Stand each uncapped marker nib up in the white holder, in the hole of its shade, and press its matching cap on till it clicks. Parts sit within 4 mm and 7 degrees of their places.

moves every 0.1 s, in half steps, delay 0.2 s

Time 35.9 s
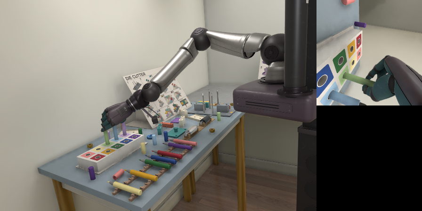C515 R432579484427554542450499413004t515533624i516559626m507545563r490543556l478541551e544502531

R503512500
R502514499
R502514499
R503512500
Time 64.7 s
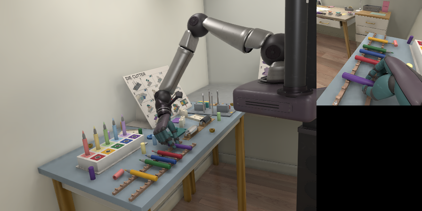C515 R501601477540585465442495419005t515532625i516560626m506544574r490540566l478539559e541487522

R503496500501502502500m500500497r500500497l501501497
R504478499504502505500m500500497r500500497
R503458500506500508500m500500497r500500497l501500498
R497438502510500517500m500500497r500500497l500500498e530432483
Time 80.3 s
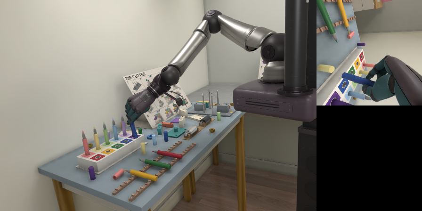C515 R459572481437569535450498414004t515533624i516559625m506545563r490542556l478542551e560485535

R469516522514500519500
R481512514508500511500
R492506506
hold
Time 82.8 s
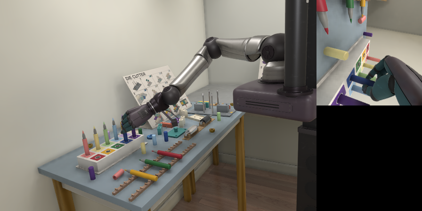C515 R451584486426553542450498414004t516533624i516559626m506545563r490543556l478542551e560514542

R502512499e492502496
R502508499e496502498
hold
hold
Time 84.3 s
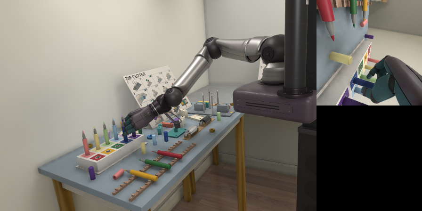C515 R454585484427554541450498413013t515527624i515566626m506544564r490542557l478541553e560514542

R536494457477500465500m500500504r500499503l500500503
R525500460475500461500m500500502r500500502l500500502
R520500463474502460500m500500502r500500502
R518498463474502460500m500500502r500500502
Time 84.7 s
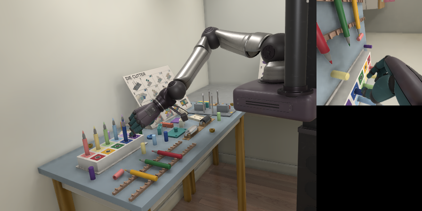C515 R462584477437569535450497414013t515527624i515567625m507543571r490541563l478540557e558502540

R519500462472502458500r500500502l501500501
R518500463474500460500m500501502
R518500463474500460500r500499501
R517500466474500460500r500499501l500499501
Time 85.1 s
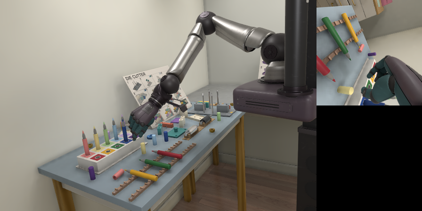C515 R466586470456587522448496415013t515527624i515567625m507543573r490541565l478540559e552486530

R519500464474502460500
R519500464474502460500
R518502463474502460500e456466404
R516504464474500460500e458484417
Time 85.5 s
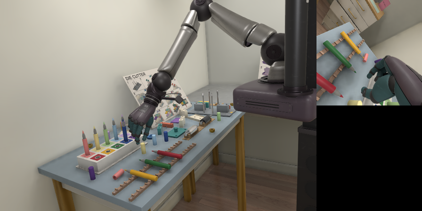C515 R469587463477597508447494416013t515527624i515567625m507544574r490540566l478539560e545472514

R516504464474500460500e458502434
R519504464474500460500e462516454
R519506464475500459500e462526468
R519508464475500459500e462536475
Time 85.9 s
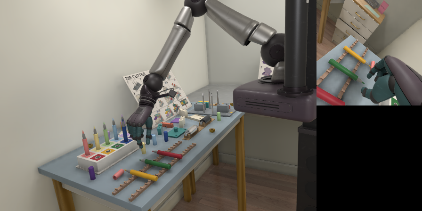C515 R472588456501600492445494417013t515527624i515567625m507544574r490540566l478539560e537468500

R519510464474500460500e463542482
R518514467475500461500
R516520471476500463500
R510528480481500470500
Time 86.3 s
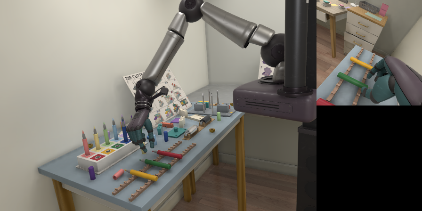C515 R476589449524594477443494418013t515527624i515567625m507544574r490540566l478539560e531473496

R507534490486502478500
R503526498492502489500
hold
hold
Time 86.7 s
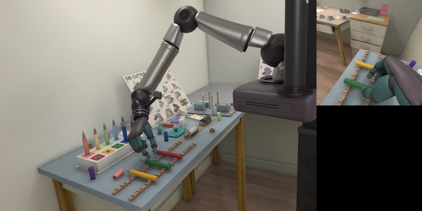C515 R478594446539586466442495419013t515527624i515567625m507544574r490540566l478539560e525482495

R502498499
hold
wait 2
R503512500
R504528499
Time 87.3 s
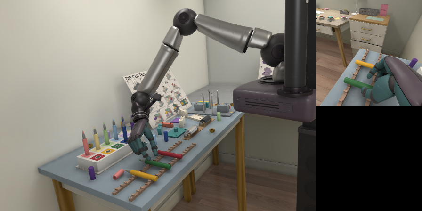C515 R478595446540585465441495419013t515527624i515567625m507544574r490540566l478539560e525485496

R504538499
R503536500
R502524499
hold
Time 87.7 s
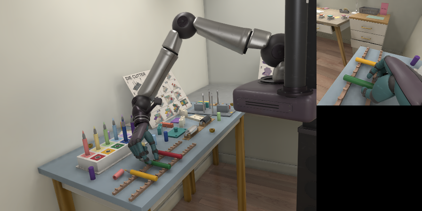C515 R478599446540585465442495419013t515527624i515567625m507544574r490540566l478539560e523487496

hold
R503498500
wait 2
Rt499505500i500495500
hold
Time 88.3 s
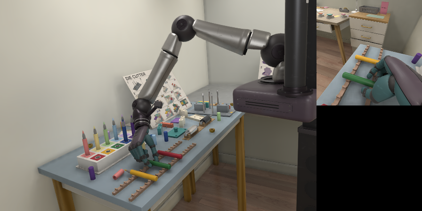C515 R478602446540585465442495419013t515527624i515567625m507544574r490540566l478539560e523490497

Rt500505500i501495500
Rt500504500i501495500
Rt500504500i500495500
Rt500501499i500498499
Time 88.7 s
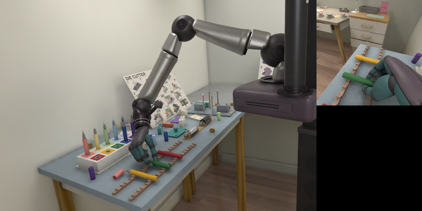C515 R478602446540585465441495419006t515532624i515562626m507544575r490540566l478539560e523490497

Rt501505498i501495498m500500498r500500499l501501499
Rt501510497i502491497m500500497r500500497l501500497
R502488499501500502500t501511497i502490497
R503468498504500505500t501511497i501490497m500500497r500500497l501500497
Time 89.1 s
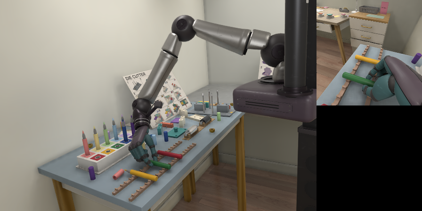C515 R478602446540585465441495419005t515532624i516560625m507544574r490540566l479539559e523490497

R501446502509498513500i501489496m500500497r500500497l501501497
R496434508515498521500m500500497
R489436515519498530500m500500497r500500497l500500498
R481448521523500535500t501511497m500500497r500500497l500500498e536430489
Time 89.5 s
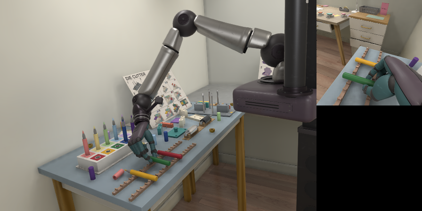C515 R478596446536588468442495419004t515533624i516560625m507544570r490540562l479540555e524486496

R478462524525500539500
R474470526525498539500m500500497r500501497l500501498
R474474526525498539500
R474474529525498539500m500500497
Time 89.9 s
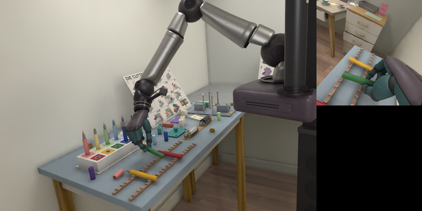C515 R474588450518597481444494418004t515533624i516559625m507544567r490540559l479540553e531473495

R475474528526500540500
R475476528526500540500m500501498r500501499l500501499
R474476526526500540500
R473476527525498539500
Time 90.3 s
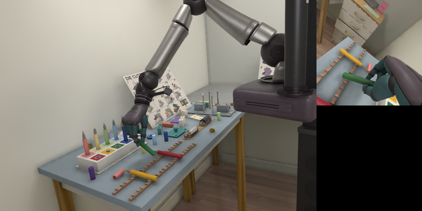C515 R468584455495600496446494416004t515533624i516559625m507544564r490541557l479541552e536467497

R474476529525498539500r499502499
R474478529526498540500
R475478528526498540500
R475478528526500540500
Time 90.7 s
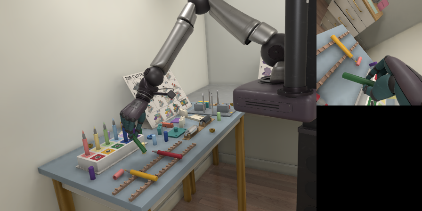C515 R462580461473596511447495415004t515533624i516559625m507545563r490542556l478542551e541466504

R474476529525500539500
R473478527525500539500e520574579
R471478528526498540500e517578572
R471480528526498540500e515582566
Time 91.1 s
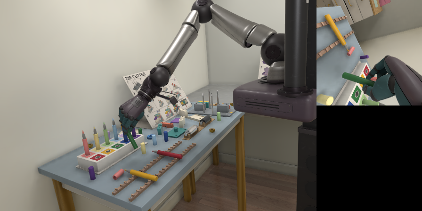C515 R456577466452584526449497414004t515533624i516559625m507545563r490543556l478542551e546474517

R469484529525498539500
R467492529522500538500
R464504528521500532500
R465512523516500526500
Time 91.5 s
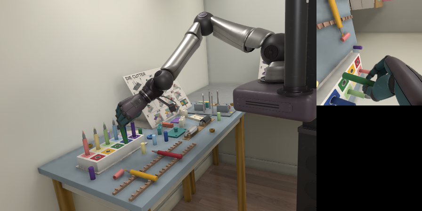C515 R450573472435566537450499413004t515533624i516559625m507545563r490543556l478542551e549486528

R474512516509500516500
R486508508504500509500
hold
hold
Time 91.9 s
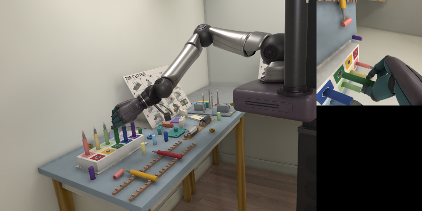C515 R444574476427554542450500413004t515533624i516559625m507545563r490543556l478542551e548498533

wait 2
R503502500
R503508500499500498500
R502512499
R502512499
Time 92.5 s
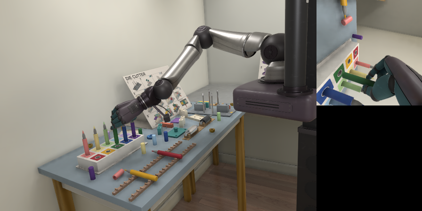C515 R444575476426552542450500413004t515533624i516559625m507545563r490543556l478542551e548500533

R502512499
R503512500
R503512500e502518506
R503512500e502518506
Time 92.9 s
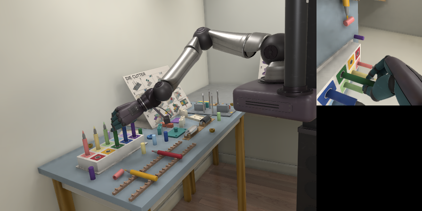C515 R444577476427553542450500413004t515533624i516559625m507545563r490543556l478542551e548502533

R503512500e501520504
R503512498
R503514498
R502512499
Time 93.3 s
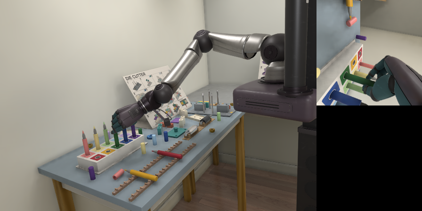C515 R444580476427553542450500413004t515533624i516559625m507545563r490543556l478542551e548505534

R503514500
R503512500
R503514500
R503512500
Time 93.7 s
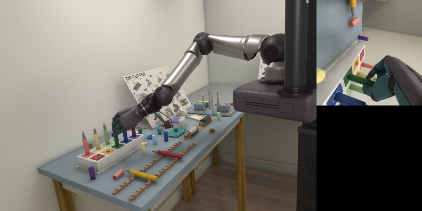C515 R444582476427553542450500413004t515533624i516559625m507545563r490543556l478542551e547508534

R503512500
R503512500
R503512500
R502512499
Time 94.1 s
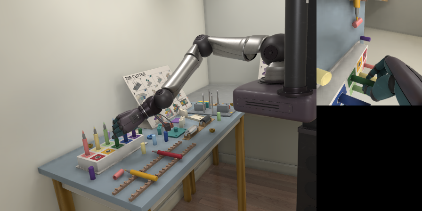C515 R444585476427553542450500413004t515533624i516559625m507545563r490543556l478542551e547510534

hold
R503502498
hold
hold
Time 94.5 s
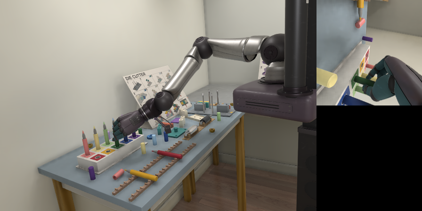C515 R443587476427553542450500413004t515533624i516559625m507545563r490543556l478542551e547512534

R503498500
Rt501510497i501492498
Rt501504499i501497499
R503496500t500499500i500501500
R503494500t500497500i500502500
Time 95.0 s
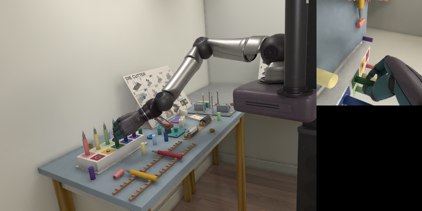C515 R444587476427553542450500413005t515533624i516560625m507545563r490543556l478542551e547512534

R504494499t500495500i500504500
R516490491e506498505
R533488481499500498500i499503500m500500502r500499502l500499501
R550484467494500492500i499502500m500499506r500498504l500499504
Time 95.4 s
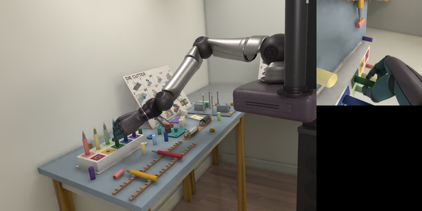C515 R444587476427553542450500413010t515529624i516563625m507545563r490543556l478542551e547512534

R557482456488500484500r500499503l500499503
R548484451483500473500i500501500m499499506r500499506l501499505e489432478
R534492451478500466500m499501504
R521498453475500461500r500500504l500500503
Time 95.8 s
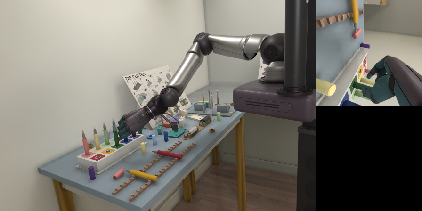C515 R451584470430559540450499413012t515528624i515566625m507544568r490541559l478540554e548508534

R517500456474502460500m500500502r500500502l500500502
R516498457474502460500m500500502r500500502l501499502
R516500457474502460500l501499502
R514500458474502460500m500500502r500500502
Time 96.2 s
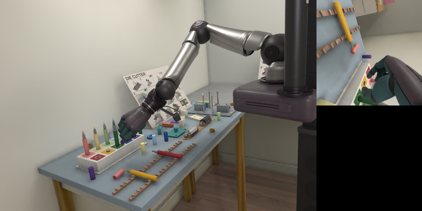C515 R456585462445578530449497414013t515528624i515566625m506544572r490541564l478540558e544495528

R513500456474502460500
R511500457474502460500m500499501
R511498457474502460500
R511498457474502460500
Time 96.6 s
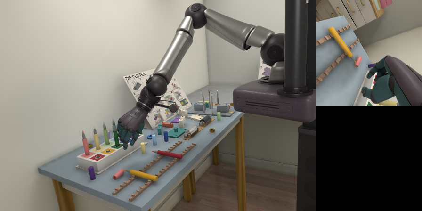C515 R459587454466593517448496415013t515528624i515566625m506544574r490541566l479539560e538479513

R511498457474502460500
R514502458474500460500
R515504460474500460500r500499500
R515506460474500460500
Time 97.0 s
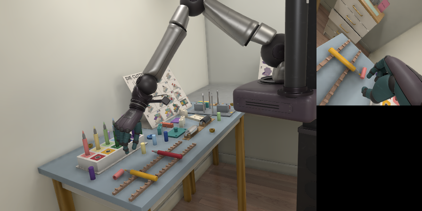C515 R461587446489599501446495416012t515528624i515566625m506543574r490541566l479539560e532468490

R514508458474502460500
R514508458474502460500
R514508458474500460500e465548476
R514512461474500460500
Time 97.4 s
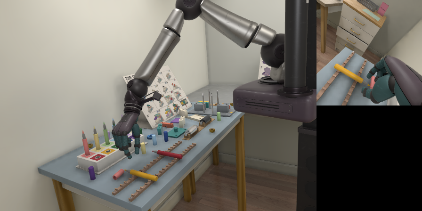C515 R463588438512598485444494417012t515528624i515566625m506543574r490540566l479539560e527472482

R512518465476500463500
R510526476481502470500
R505532487485502476500
R504528495
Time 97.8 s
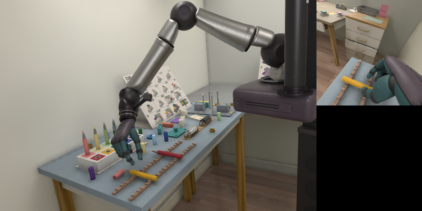C515 R466590431534590471443495418012t515528624i515566625m506543574r490540566l479539560e521480479

R502516499495500494500
hold
hold
hold
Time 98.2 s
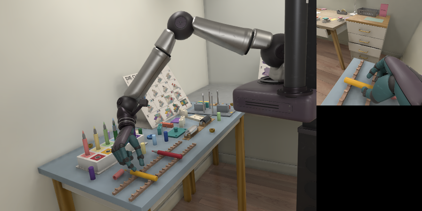C515 R466594430541585466442495419012t515528624i515566625m506543574r490540566l479539560e518488479

R504514499
R504528499
R504538499
R503536500
R503524500
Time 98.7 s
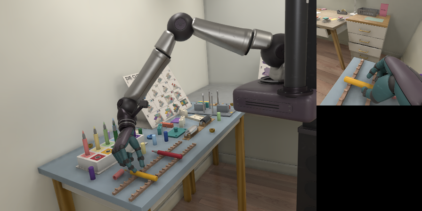C515 R467597430541585466442495419012t515528624i515566625m506543574r490540566l479539560e517490479

hold
hold
hold
Rt500504500i500495500
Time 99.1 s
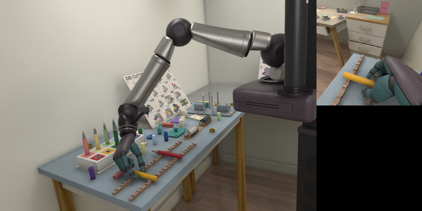C515 R467601430541585466442495419012t515528624i515566625m506543574r490540566l479539560e516494480

hold
Rt500504500i500495500
Rt500504500i501495500
Ri500499500
Rt500504500
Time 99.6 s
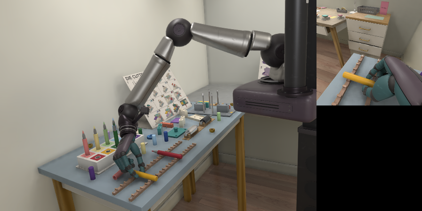C515 R467602430541585466442495419007t515531624i515562626m506543574r490540566l479539560e516494480

Rt500502499i500495498
Rt500506498i501490497m500500498r500501498l500500498
Rt501510497i502486496m500500497r500500497l501500497
Rt501510497i502488496m500500497
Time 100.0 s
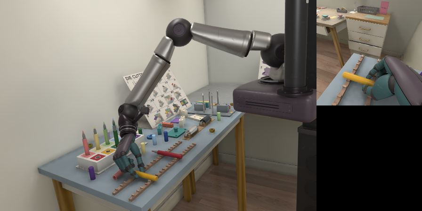C515 R467601430541585466442495419005t515533625i515562626m506543574r490540566l479539560e516494480

R503496500m500500497r500500497l501501497
R503478500501500504500t501510497m500500497r500500497
R503458500504500509500m500500497l501500498
R499438506511500519500i502490497m500500497r500500497l500500498
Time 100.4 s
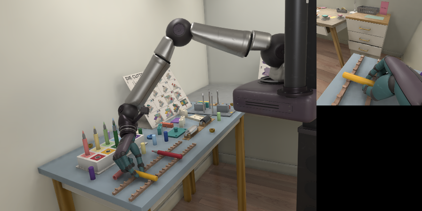C515 R467601430541585466442495419003t515533624i516560625m506544571r490540563l479539557e516494480

R494432512517500527500e532416487
R488440521523498532500t501511497m500500497r500501497l500500498
R483456527526498536500
R479468532527498537500m500500497r500501498l500501498
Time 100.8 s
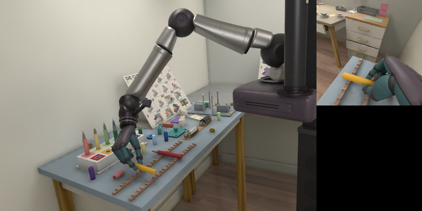C515 R466593431533590470442494419004t515533624i516560625m507544567r490540560l479540554e520484480

R478472535525498539500
R478472535525498539500
R479474532526498540500m500501498r500501499l500501499
R479476532526500540500
